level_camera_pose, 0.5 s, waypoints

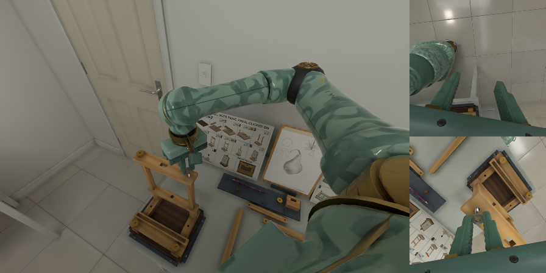R -51 397 302, 0 100 0, -81 0 -58, 17. L -515 397 -47, 1 100 -1, -71 1 70, 54. Base. Head -35 42. Camera 766, 0 67 74, 100 0 0
R487599325500600500419500442017 L371599238501600499429501570054 B500500500 E500500

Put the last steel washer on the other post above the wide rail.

R488601324500600500419500442014
